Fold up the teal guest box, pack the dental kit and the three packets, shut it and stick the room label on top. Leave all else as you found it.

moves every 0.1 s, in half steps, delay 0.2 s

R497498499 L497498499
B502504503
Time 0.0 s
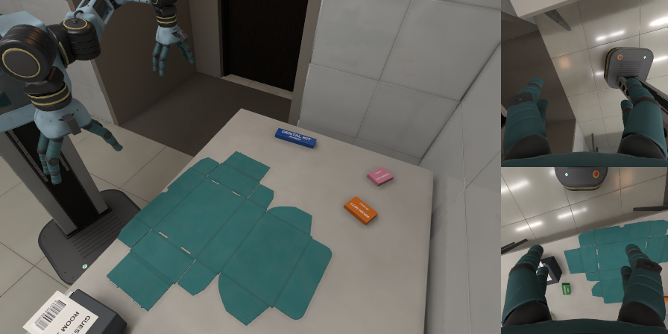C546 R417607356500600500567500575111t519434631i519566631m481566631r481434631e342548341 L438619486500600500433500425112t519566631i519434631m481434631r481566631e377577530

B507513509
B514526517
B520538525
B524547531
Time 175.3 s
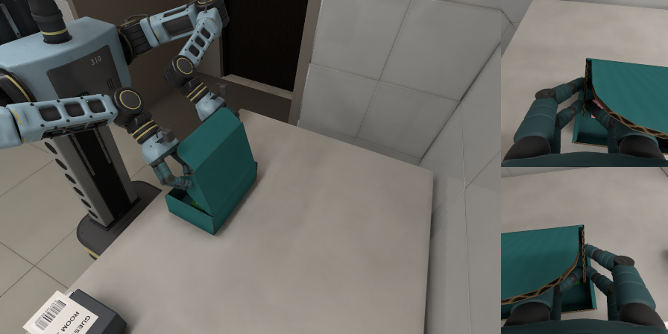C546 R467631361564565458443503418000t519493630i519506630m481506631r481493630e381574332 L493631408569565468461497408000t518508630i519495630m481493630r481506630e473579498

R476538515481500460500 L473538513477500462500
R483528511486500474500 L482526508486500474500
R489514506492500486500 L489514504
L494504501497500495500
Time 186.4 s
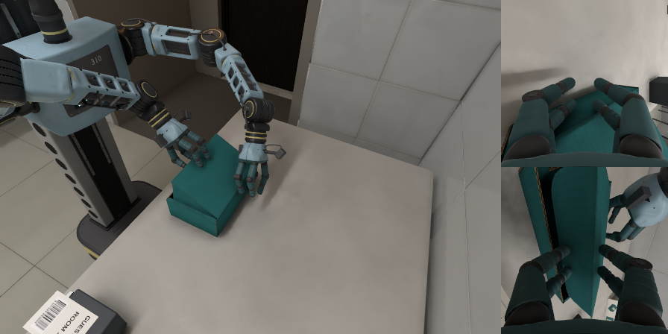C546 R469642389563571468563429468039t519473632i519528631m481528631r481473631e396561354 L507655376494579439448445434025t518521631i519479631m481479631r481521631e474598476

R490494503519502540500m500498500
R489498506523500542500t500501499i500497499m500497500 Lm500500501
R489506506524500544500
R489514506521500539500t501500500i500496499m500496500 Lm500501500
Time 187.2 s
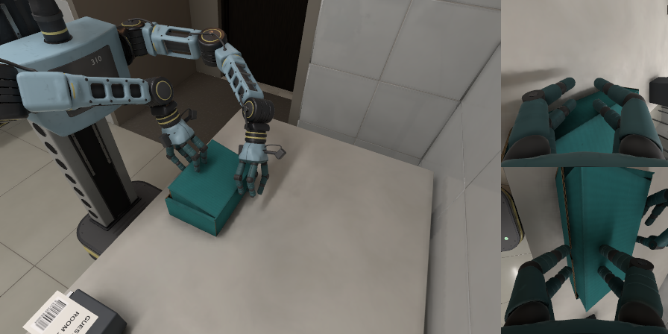C546 R465645391533593483583463457039t519473631i519528631m481528631r481473631e397566350 L507655376494579439448445434025t518521631i519479631m481480631r481521631e474597476

R493534504i500497500
R495528503m500497499
R496522500i500498500e507506505
R496516500
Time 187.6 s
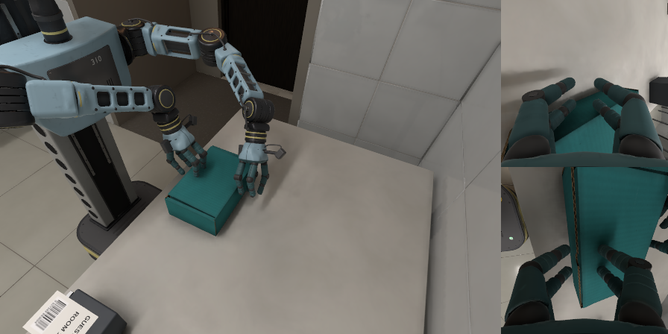C546 R464651392531594484584466458037t519473631i519526631m481527632r481473631e398569349 L507655376494579439448445434025t518521631i519479631m481479631r481521631e474597476

Ri500499500
hold
hold
hold
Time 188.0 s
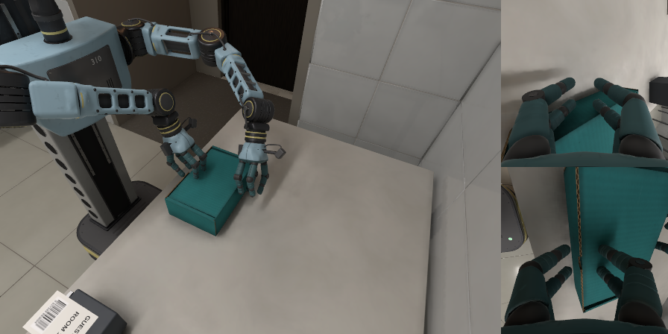C546 R464653392531594484584465458038t519473631i519527631m481527631r481473631e399569350 L507655376494579439448445434025t518521631i519479631m481479631r481521631e474597476

hold
Rm500498500
L499500498
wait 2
L497498499
hold
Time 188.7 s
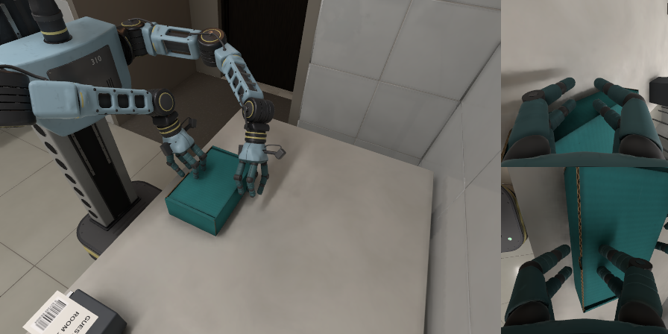C546 R464653392532594484584465458038t519473631i519527631m481527631r481473631e399569350 L507655376494579439448445434025t518521631i519479631m481479631r481521631e474598475

Ri500497499
hold
R500486500t500499500i500499499m500499500r500499500 L507476508504500500500
R500452500i500499500 L521436521509498500500
R500414496503504501500i500501500m500501500 L521402546521494500500
R494388489505510497500 L505388575536488499500e492408518
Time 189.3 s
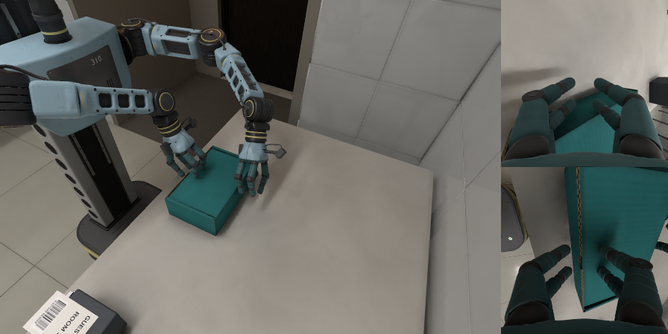C546 R464652392531594484584465458037t519473631i519526630m481527631r481473631e399569350 L508653376494580440448446434025t518521631i519479631m481479631r481521631e474597475

R490394469513524491500t500503500i500498500m500497500r500503500 L493402604548480501500t500498499i500504499m500502499r500496499
R485420440526546481500t500508498i500490498m500489498r500511498 L494432626555472504500t500494498i500509497m500508498r500491497
R483454407539570472500t500503500i500497500m500496500r500504500 L504464639554464507500t500498499i500503499m500502499r500497499
R480482381550588466500t500509498i500488497m500488497r500513497e393516417 L511492649554458507500t500495499i500507498m500507498r500493498
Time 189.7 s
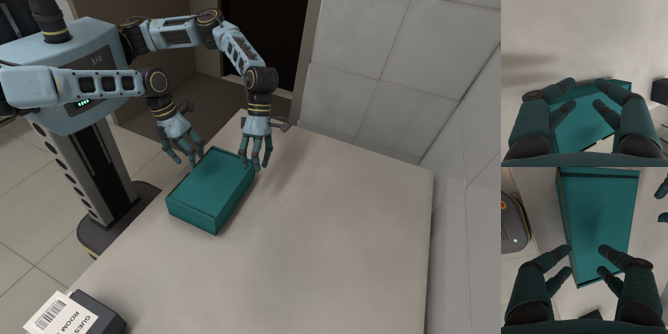C546 R463636389532594486579465450037t519473631i519526631m481526631r481473631e393564347 L510637389498589455454460421023t518520631i519481631m481480630r481520631e473585479

R476498369555598463500t500499501i500502501m500503501r500498501 L517506655553454505500t500503502i500496502m500497502r500504502
R472504367556604460500 L517512660554452502500m500497502
R472506367558604461500 L515512635547458502500t500503501
R474508366563604461500 L509508586t500501500
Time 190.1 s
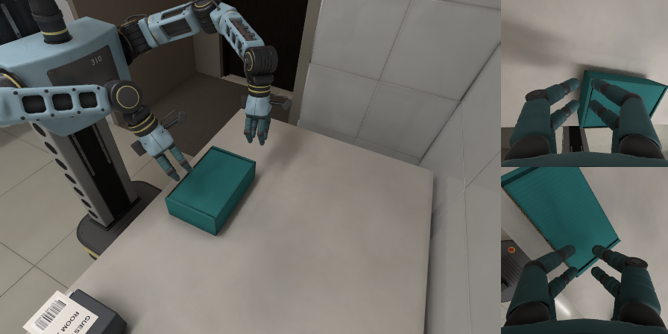C546 R461632373543590492545471416022t519480630i519518629m481518630r481482630e376565334 L511635410502598479472480406014t518516630i519486629m481485629r481514629e472576488

R474508366568600462500e386588451 L503504542
R475510363574596464500e388594463 Li500499500r500501500
R473508364579590466500e392588477
R475508363584586465500
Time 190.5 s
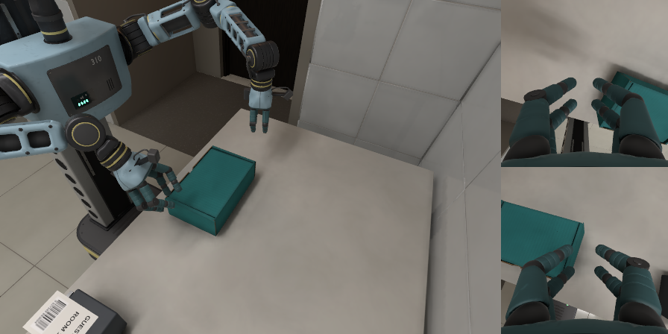C546 R457633348560580493479507403030t519477631i519523631m481523631r481477631e356576324 L514637427503600499490499401022t518519631i519481631m481481631r481519631e471573492

R475508363588584465500
R475510363590582464500
R474508361590582464500
R473508364590580464500
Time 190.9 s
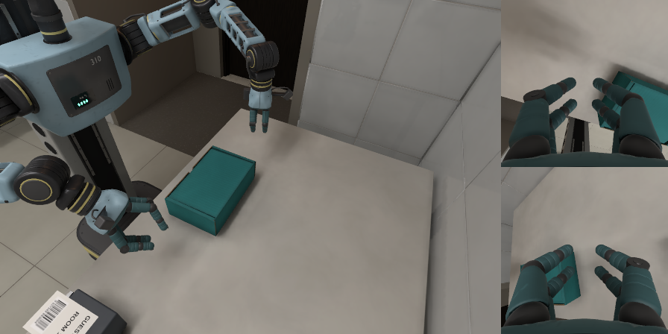C546 R454634328571571497447550432030t519477631i519523631m481524631r481476631e339590321 L513637427503600500490500400023t518519631i519480631m481481631r481520631e471573492

R477506387574568468500
R484502429546544479500
L499500503
R498498492
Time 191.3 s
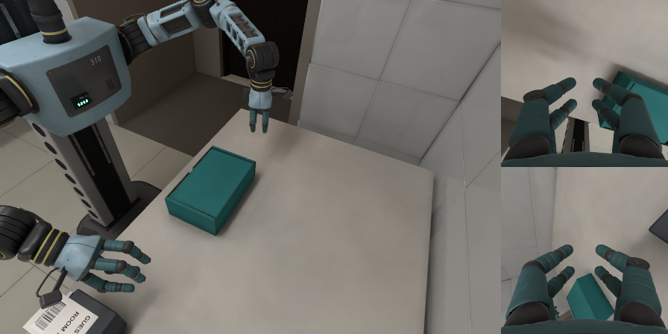C546 R450636305583556494444583498030t519477631i519523631m481524631r481476631e330597322 L513637427503600500490500400023t518519631i519480631m481481631r481520631e471573492

hold
hold
hold
hold
hold
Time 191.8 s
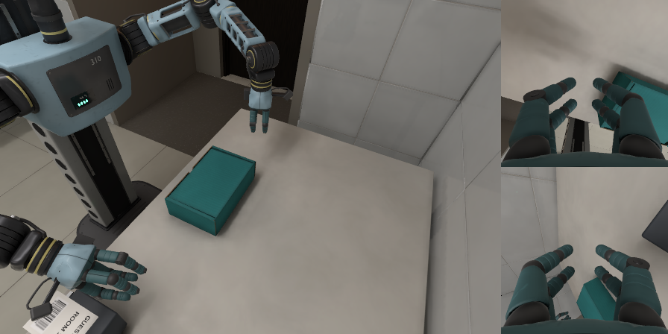C546 R450636302584554493446584505030t519477631i519523631m481524631r481476631e329598323 L513637427503600500490500400023t518519631i519480631m481481631r481520631e471573492

R500498504
L498500505
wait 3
L498498501
B500500499
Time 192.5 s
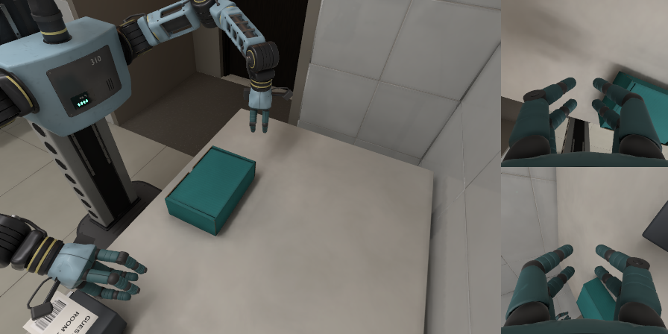C546 R450636302584554492446584505030t519477631i519523631m481524631r481476631e329598323 L513637428503600500490500400023t518519631i519480631m481481631r481520631e471573493

B498503491
R499498503 B495508476
B491513459
B488517445
B486520436
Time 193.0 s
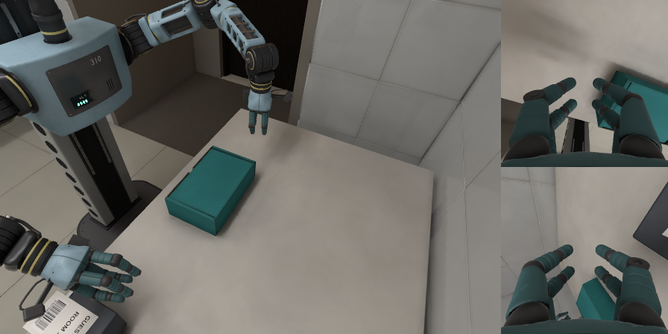C546 R447636301583554491446584506030t519477631i519523631m481524631r481476631e325598326 L513637425503600500488500401023t518519631i519480631m481481631r481520631e472573491

L500500503 B486521433
B486521435
B488519441
B490515452
